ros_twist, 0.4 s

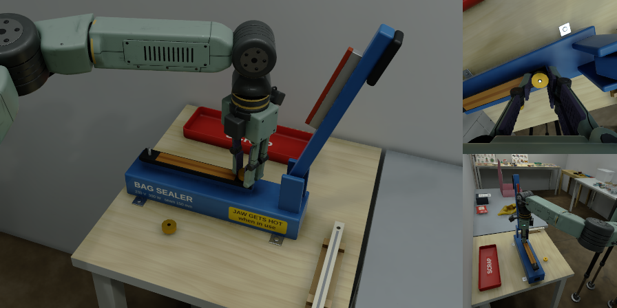R 617 -400 106, 1 0 -100, -65 -76 -1, 26. Base. Camera -114 -377 736, 77 0 -63, 3 -100 3

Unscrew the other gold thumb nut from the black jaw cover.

twist: {linear: {x: -0.001, y: 0.000, z: 0.001}, angular: {x: 0.00, y: 0.00, z: 1.93}}
gripper: {position: 0.016}
cmd_vel: {linear: {x: 0.000, y: 0.000}, angular: {z: 0.000}}
